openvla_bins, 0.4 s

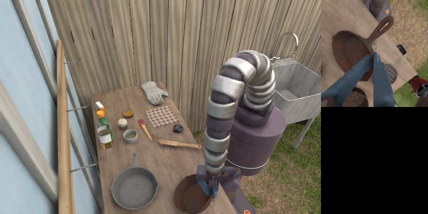R 245 405 1016, 13 76 64, 96 8 -28, 6. Camera 1967, 0 -76 -65

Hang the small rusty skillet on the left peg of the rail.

115 103 111 116 154 100 0
